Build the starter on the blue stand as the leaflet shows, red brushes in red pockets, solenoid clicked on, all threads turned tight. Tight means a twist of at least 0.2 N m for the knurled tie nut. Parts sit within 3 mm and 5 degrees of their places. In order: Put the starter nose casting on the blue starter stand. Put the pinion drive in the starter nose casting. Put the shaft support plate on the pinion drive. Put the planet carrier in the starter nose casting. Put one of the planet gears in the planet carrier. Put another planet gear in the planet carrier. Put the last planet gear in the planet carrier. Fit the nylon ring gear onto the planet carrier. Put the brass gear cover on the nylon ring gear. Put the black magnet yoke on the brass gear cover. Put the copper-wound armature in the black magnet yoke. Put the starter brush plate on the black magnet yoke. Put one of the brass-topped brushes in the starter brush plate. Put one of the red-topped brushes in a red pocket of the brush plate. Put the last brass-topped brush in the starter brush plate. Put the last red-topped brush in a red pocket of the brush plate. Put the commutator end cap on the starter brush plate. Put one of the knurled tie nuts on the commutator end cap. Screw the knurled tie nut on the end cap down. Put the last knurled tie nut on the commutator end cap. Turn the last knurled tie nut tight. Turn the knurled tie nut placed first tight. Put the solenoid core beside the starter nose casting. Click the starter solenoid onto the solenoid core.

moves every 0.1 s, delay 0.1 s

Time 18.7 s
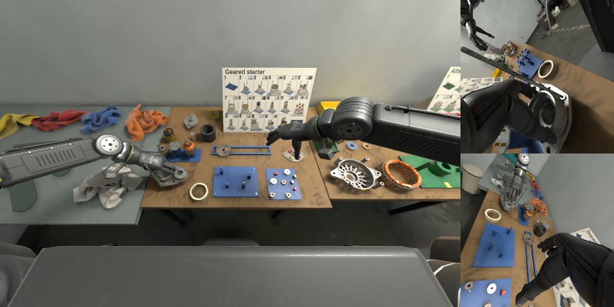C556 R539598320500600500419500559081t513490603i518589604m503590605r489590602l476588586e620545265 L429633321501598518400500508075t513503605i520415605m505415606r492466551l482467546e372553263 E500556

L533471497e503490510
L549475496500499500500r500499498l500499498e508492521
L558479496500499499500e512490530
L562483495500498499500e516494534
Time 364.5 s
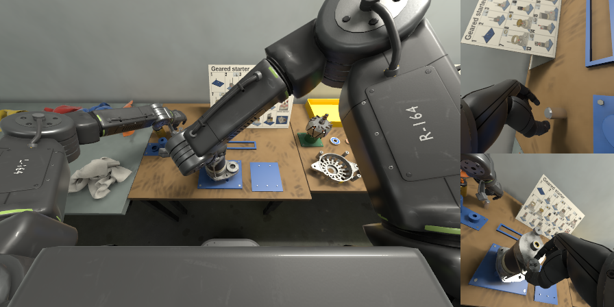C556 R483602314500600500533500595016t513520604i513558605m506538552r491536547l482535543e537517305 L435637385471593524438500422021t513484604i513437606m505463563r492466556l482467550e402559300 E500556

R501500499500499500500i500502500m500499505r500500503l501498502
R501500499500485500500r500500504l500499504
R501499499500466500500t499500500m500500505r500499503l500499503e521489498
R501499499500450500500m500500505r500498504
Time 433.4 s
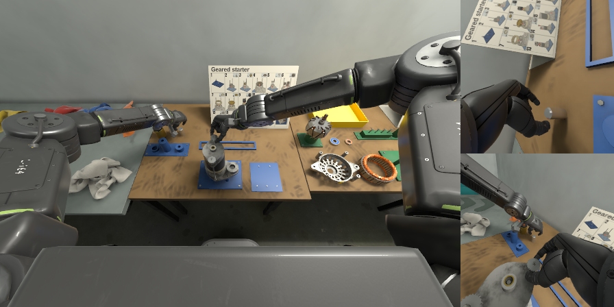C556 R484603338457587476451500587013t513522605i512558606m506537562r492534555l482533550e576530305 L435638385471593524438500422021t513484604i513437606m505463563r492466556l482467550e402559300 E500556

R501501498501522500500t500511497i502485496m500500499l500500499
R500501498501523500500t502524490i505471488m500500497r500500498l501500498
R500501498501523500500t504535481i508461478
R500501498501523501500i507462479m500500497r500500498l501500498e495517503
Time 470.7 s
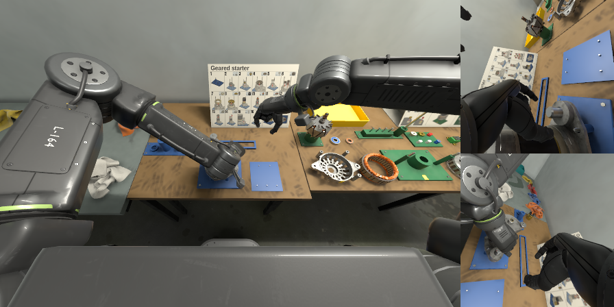C556 R524583331499600500419500559022t513515604i513563605m506536562r492533555l482532550e607527281 L499618326474593525435501424040t512496604i513425605m506463560r492466554l482467547e432539312 E500556

L499438499l500500501e489455487
L498437499l501500501
L496438501l501500503
L485444508500497500500l500500501
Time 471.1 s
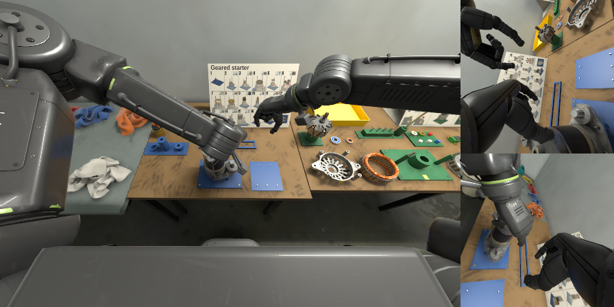C556 R524583330499600500419500559022t513515604i513563605m506536562r492533555l482532550e607527281 L499596326474593525435502424041t513497605i513424605m506464562r492466555l482467548e428524308 E500556

L473455516500494499500l500500502
L460476524500488499500e465490483
L452495529500484499500e467501487
L449510532500481499500e471510491
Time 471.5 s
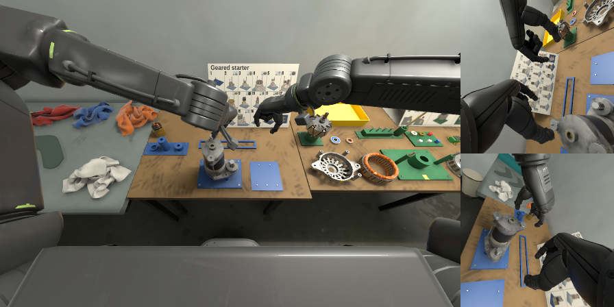C556 R524583331499600500419499559022t513515604i513563605m506536562r492533555l482532550e607527281 L489583332473594522442502419041t512497605i513424605m506464562r492466555l482467550e417515302 E500556

L449517532500480498500e473515493
L449520532500480498500e476517494
L449521531500480499500
L449521531500480499500
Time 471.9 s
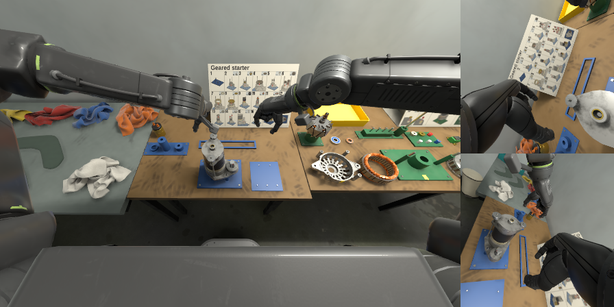C556 R524583331499600500419500559022t513515604i513563605m506536562r492533555l482532550e607527281 L471589344471595514463503407041t512497605i513424605m506464562r492466555l482467550e407519298 E500556

L449521531500480499500
L449522531500480499500e487517497
L449522531500480499500e490515498
L449521532500480499500e492516499
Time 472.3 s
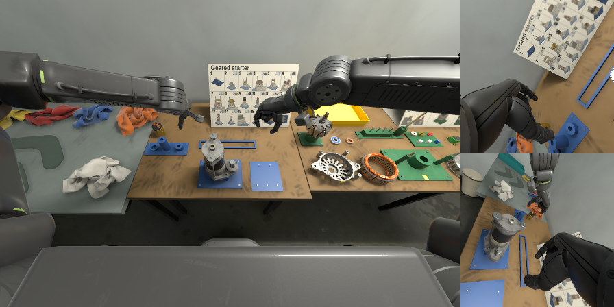C556 R524583330499600500419500559022t513515604i513563605m506536562r492533555l482532550e607527281 L453597355470595506487502401041t512497605i513424605m506464562r492466555l482467550e401526297 E500556

L449521532500480498500e495517501
L449521532501480498500e498517503
L449521532501480499500e502515505
L449521531501480499500
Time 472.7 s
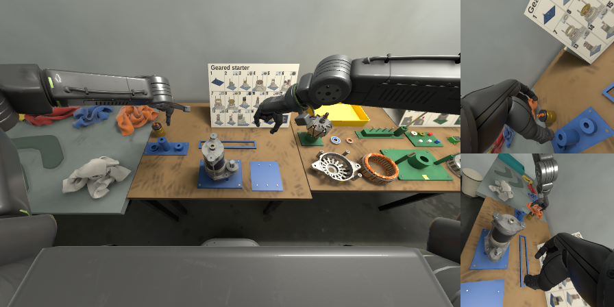C556 R524583330499600500419500559022t513515604i513563605m506536562r492533555l482532550e607527281 L435604367472596498511501401041t512497605i513424605m506464562r492466555l482467550e398531296 E500556

L449520532500480499500
L450521531500480499500e508527509
L452524530501481499500e512532512
L459532525501485499500e515534513
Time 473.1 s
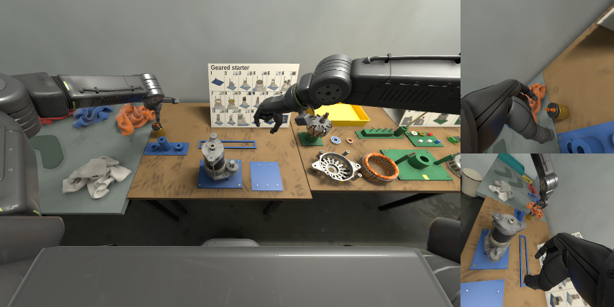C556 R524583330499600500419500559022t513515604i513563605m506536562r492533555l482532550e607527281 L417612378475596490535500406041t512497605i513424605m506464562r492466555l482467550e400538299 E500556

L468538519501489500500e519534513
L481535511e517526510
L491527505e513520507
L498516501
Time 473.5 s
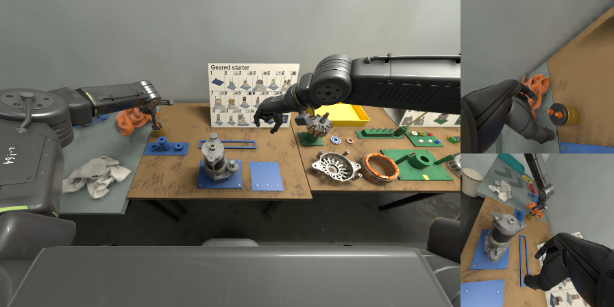C556 R524583330499600500419500559022t513515604i513563605m506536562r492533555l482532550e608526280 L407624384477597487547499412041t512497605i513424605m506464562r492466555l482467550e405549302 E500556

R500499498 L501509499501500500500
L501503499
L501501499
hold
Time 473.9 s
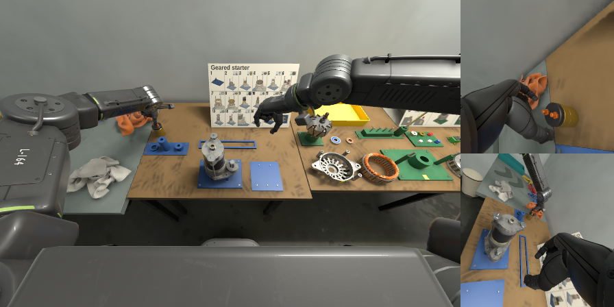C556 R524583330499600500419500559022t513515604i513563605m506536562r492533555l482532550e608526281 L407627385477597488547500412041t512497605i513424605m506464562r492466555l482467550e407552303 E500556

hold
hold
hold
L501499498
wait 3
Li500499500m499500501
Lt500503500i502496500m499499510
Lt500508500i504491500m498489528
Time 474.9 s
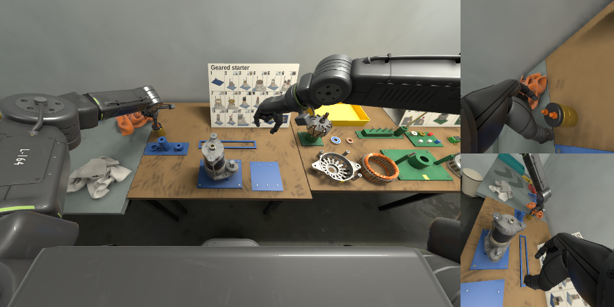C556 R524583330499600500419500559022t513515604i513563605m506536562r492533555l482532550e608526281 L407627385477597488547500412041t512497605i513424605m505464563r492466555l482467550e407552303 E500556

Lt500512499i505489499m499465540
Lt500510499i506491499m500454533
Lt500506499i504495499m501462517
Lm502475502
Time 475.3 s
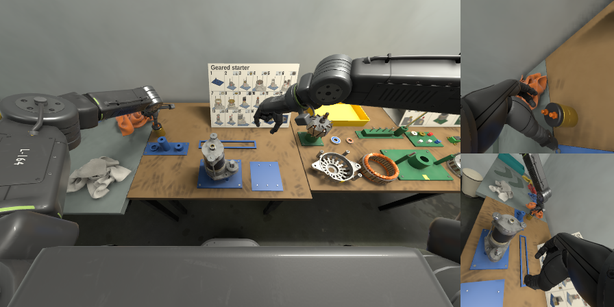C556 R524583330499600500419500559022t513515604i513563605m506536562r492533555l482532550e608526281 L407627385477597488547500412077t512509604i519412604m504427606r492466555l482467550e407552303 E500556

hold
hold
L501500499t500495501i500505501m500506499
Lt500491501i500511501m500512500
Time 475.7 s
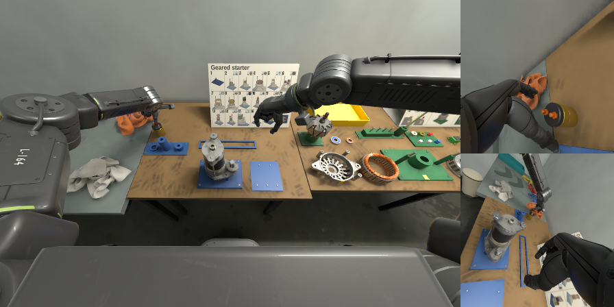C556 R524583330499600500419500559022t513515604i513563605m506536562r492533555l482532550e608526281 L407627385477597488547500412081t512510603i520411604m505411605r492466555l482467550e407552303 E500556

Li500512501m500512500
L500501498t500494500i500505500m500506500
L500507498t500495500i500503500m500503500
L500514498i500501500m500502500
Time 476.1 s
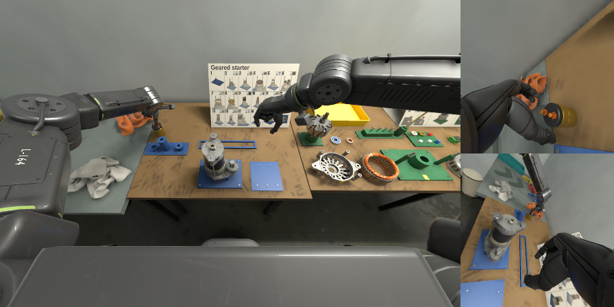C556 R524583330499600500419500559022t513515604i513563605m506536562r492533555l482532550e607526281 L407628385477597488547500412065t513501604i520422606m505423605r492466555l482467550e407552303 E500556

L500521499t500492501i500505500m500505500r500500499l500500498
L499524499t500498500i500499500m500501500r499500500l500500499
L500522499i500501500m500499500l501500500
L501516498i500499500r500500501l500500501
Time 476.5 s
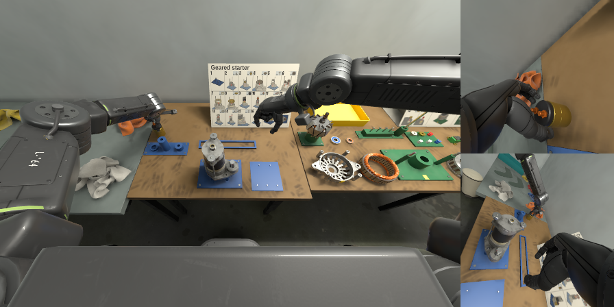C556 R524583330499600500419500559022t513515604i513563605m506536562r492533555l482532550e607526281 L407635385477597488547500412057t513495605i520424606m505426605r492466555l482467549e409556304 E500556

L500508498500500500500
Lt500501500
hold
hold
Lt500494500i500505500m500506500
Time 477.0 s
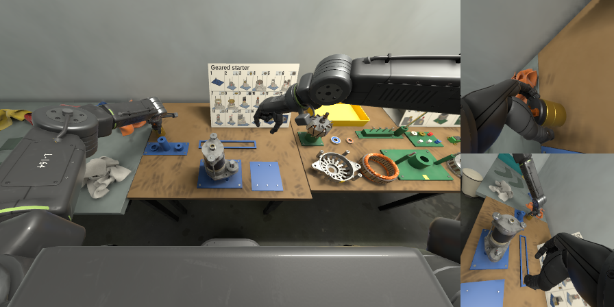C556 R524583330499600500419500559022t513515604i513563605m506536562r492533555l482532550e607526281 L407639385477597488547500412060t513497604i520424606m505425605r492466556l482467550e410559304 E500556

L500500500500501500500t500488500i500510500m500511500
Lt500488500i500511500m500512500
Lt500489500i500511500m500512500
Lt500502500i500512500m500499500
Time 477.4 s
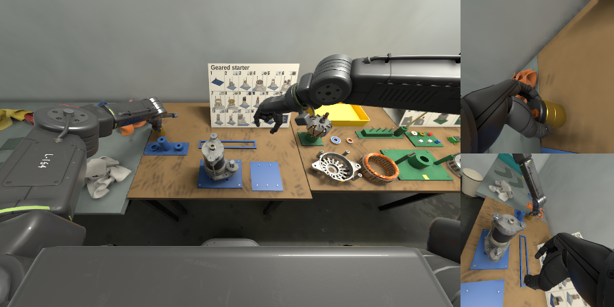C556 R524583330499600500419500559022t513515604i513563605m506536562r492533555l482532550e607526281 L407639385477597488546500411043t513489605i520433606m505433605r492466556l482467550e411560304 E500556

Lt501487498i499506499m500506498r500500499l500500499
Lt502471492i498512497m500513495r500500497l501500498
Lt504459485i498517495m499519493
Lt503468491i499514497m499514496l501500498
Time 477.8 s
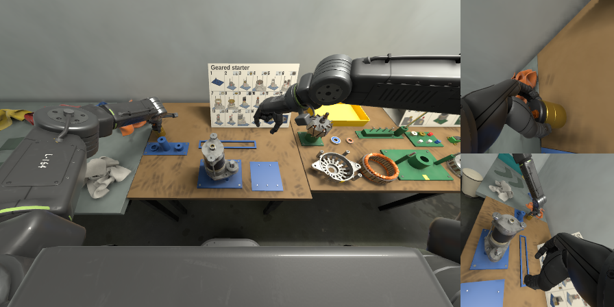C556 R524583330499600500419500559022t513515604i513563605m506536562r492533555l482532550e607526281 L407639385477597488546500411040t513488604i520436606m505435605r492466554l482467549e411560304 E500556

Lt502473493i499512497m500513496r500500498l501500498
L500498499r500500498
L500497499r500500498l500500498
L500496499
L500494499t502471492i498513498m499514496r500500498l500500498
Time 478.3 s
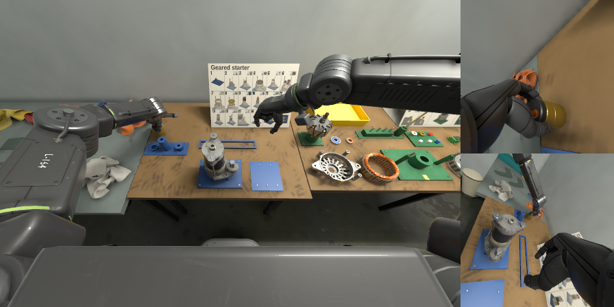C556 R524583330499600500419500559022t513515604i513563605m506536562r492533555l482532550e608526281 L407639385477597488546500411040t513487605i521435605m506434605r492466551l483467546e411560304 E500556

L501485498t503467490i498515497m499516495r500500498
L504476496501501501500t503464487i498517496m499518494r500500498l500499498
L514467489501505501500t503462486i498518496m500519494e486475497
L527461481500510500500r499499499e481467493
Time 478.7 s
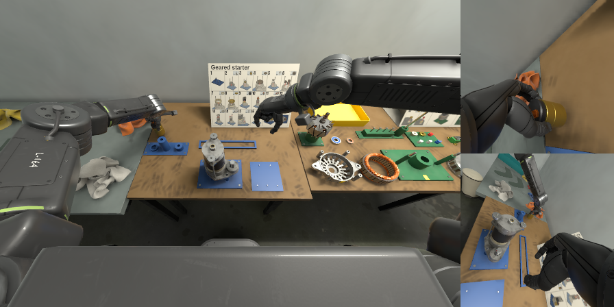C557 R524583330499600500419500559022t513515604i513563605m506536562r492533555l482532550e608526280 L408634384476597488545500411039t513487604i520435605m505434605r492467549l482467544e409557303 E500556

L538460474500514500500l500499499
L545462470499516500500
L547464469499518500500
L548465469499518499500i497519495r500499499
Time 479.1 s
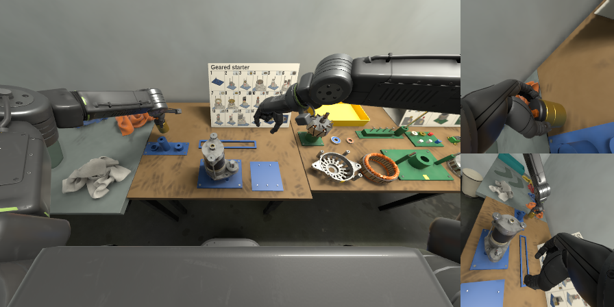C556 R524582330499600500419500559022t513515604i513563605m506536562r492533555l482532550e608526280 L421621376475596493530501405039t513486604i521435605m506434605r491466548l482465543e401545300 E500556

L548465468499518499500e493478493
L548466468499518500500e497477495
L549466468499519500500e499479496
L548466468499519500500e501481497
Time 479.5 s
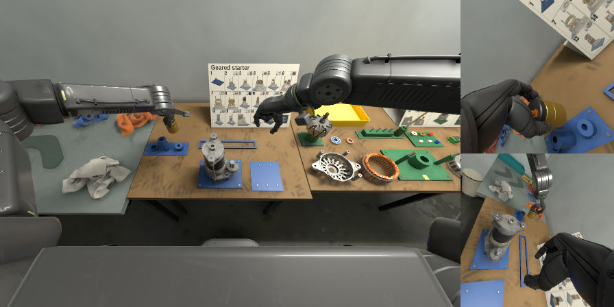C556 R524583330499600500419500559022t513515604i513563605m506536562r492533555l482532550e608527280 L437610365474597499508501400039t513486604i520435605m506434605r491465547l482465543e397538297 E500556

L548466468499518500500e504481499
L548465468499518500500e506481500
L548465468499518500500e507481501
L548465468500519499500e511481502
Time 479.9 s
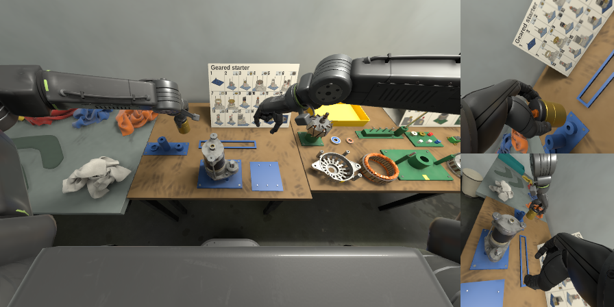C556 R524583330499600500419500559022t513515604i513563605m506536562r492533555l482532550e608526281 L454598355474596504486501401039t513486604i520435605m506434605r491465547l482465543e398531296 E500556

L548466468500519500500e513479503
L548466468499518500500e516479504
L548466468499518500500e518479504
L548465468499518500500e520478504
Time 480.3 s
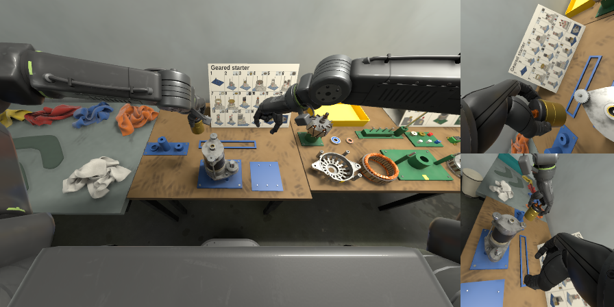C556 R524583330499600500419500559022t513515604i513563605m506536562r492533555l482532550e607526281 L471587344475596510464501407039t513486604i520435605m506434605r491465547l482465543e402524297 E500556

L548465468500519500500e521478504
L548467468500519500500e523479504
L549477467500518499500e527484507
L548491468499516499500e531491511
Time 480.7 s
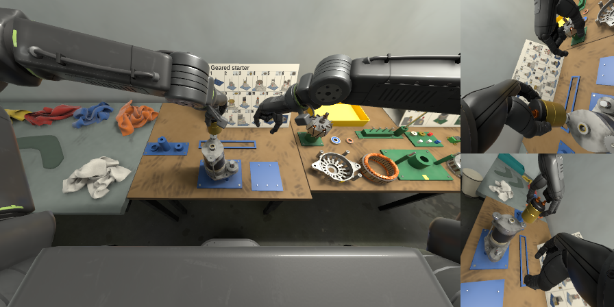C556 R524583330499600500419500559022t513515604i513563605m506536562r492533555l482532550e607526281 L487576333478596516444501417039t513486604i520435605m506434605r491465547l482465543e409516298 E500556

L537516475499511499500e530504515
L524540483t502463486r500499499e526519519
L511556491e519529519
L504561495
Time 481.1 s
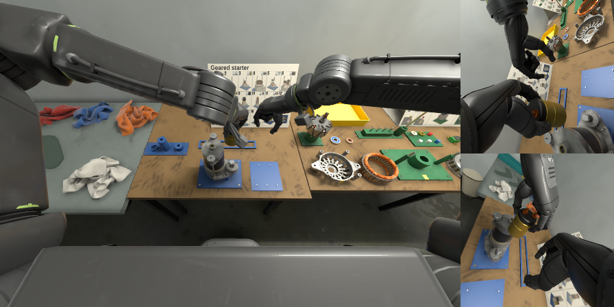C556 R524583330499600500419500559022t513515604i513563605m506536562r492533555l482532550e607527281 L499583326480596517434500424039t513486604i520435605m506434605r492465547l482465543e419516303 E500556

L500561497500500500500
L499557498
L499545498
L500531498e505522506
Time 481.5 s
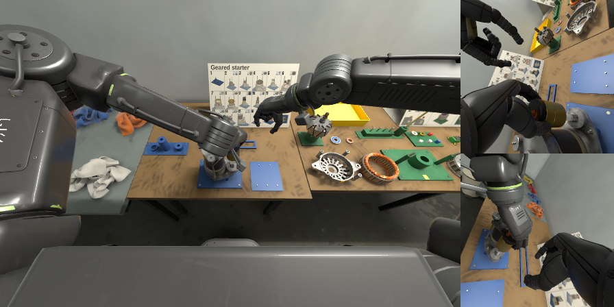C556 R524583330499600500419500559022t513515604i513563605m506536562r492533555l482532550e607526281 L500604325480596517434500424039t513486604i520435605m506434605r492464547l482465543e424529308 E500556

L500517498e504511503
L500507498
L499502498
hold
